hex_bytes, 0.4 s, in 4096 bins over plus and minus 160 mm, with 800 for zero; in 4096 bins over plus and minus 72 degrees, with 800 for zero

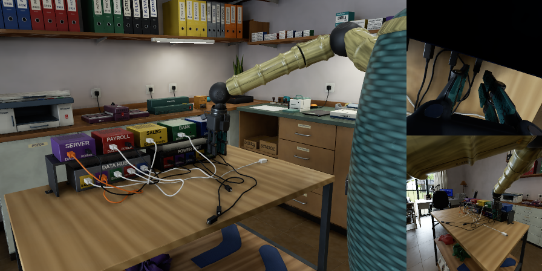R 47 341 1224, -7 99 9, 81 0 59, 32. Base. Camera 398, -1 23 97, 100 2 0

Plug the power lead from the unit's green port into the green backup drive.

4F270C61881A7F774CB6E800800800
